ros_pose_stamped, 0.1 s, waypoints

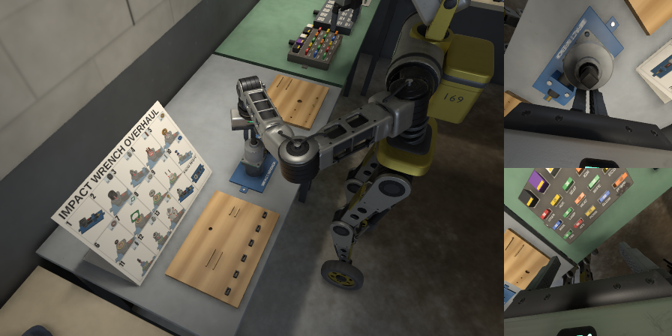R 330 -431 189, 0 0 -100, -50 -87 0, 110. L 441 257 113, 1 0 -100, 87 50 1, 8. Base. Camera 131 927 911, 25 -56 -79, -91 -41 0
right_pose: {position: {x: 0.3295, y: -0.4309, z: 0.1891}, orientation: {x: -0.966, y: 0.259, z: -0.001, w: 0.001}}
right_gripper: {position: 0.1100}
left_pose: {position: {x: 0.4413, y: 0.2569, z: 0.1128}, orientation: {x: 0.500, y: 0.866, z: 0.002, w: 0.003}}
left_gripper: {position: 0.0080}
base: {forward: 0.0000, left: 0.0000, turn_left: 0.000}

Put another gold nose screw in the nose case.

right_pose: {position: {x: 0.3294, y: -0.4309, z: 0.1893}, orientation: {x: -0.966, y: 0.259, z: -0.001, w: 0.001}}
left_pose: {position: {x: 0.4418, y: 0.2566, z: 0.1026}, orientation: {x: 0.500, y: 0.866, z: 0.011, w: 0.009}}
left_gripper: {position: 0.0001}
base: {forward: -0.0002, left: 0.0000, turn_left: 0.000}
